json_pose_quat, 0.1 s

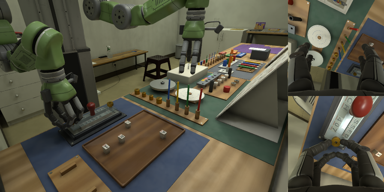R 379 -86 862, 0 0 -100, 71 70 0, 19, tips 18 -17 147, 18 18 146, -18 5 143, -18 -7 143. L 466 364 996, 0 0 -100, 57 -82 0, 126, tips 18 74 147, 18 -74 147, -18 -74 147, -18 74 147. Base. Camera 883 -100 1172, -76 46 -45, 53 85 -3
{"right": {"position": [0.379, -0.086, 0.862], "rotation": [0.001, 0.385, 0.923, -0.002], "gripper": 0.019, "thumb": [0.018, -0.017, 0.147], "index": [0.018, 0.018, 0.146], "middle": [-0.018, 0.005, 0.143], "ring": [-0.018, -0.007, 0.143]}, "left": {"position": [0.466, 0.364, 0.996], "rotation": [0.001, -0.954, -0.301, 0.000], "gripper": 0.126, "thumb": [0.018, 0.074, 0.147], "index": [0.018, -0.074, 0.147], "middle": [-0.018, -0.074, 0.147], "ring": [-0.018, 0.074, 0.147]}, "base": [0.000, 0.000, 0.000]}

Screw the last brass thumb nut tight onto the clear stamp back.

{"right": {"position": [0.371, -0.090, 0.862], "rotation": [0.000, 0.614, 0.789, -0.002], "gripper": 0.004, "thumb": [0.018, -0.004, 0.142], "index": [0.018, 0.002, 0.140], "middle": [-0.018, 0.000, 0.141], "ring": [-0.018, -0.002, 0.141]}}
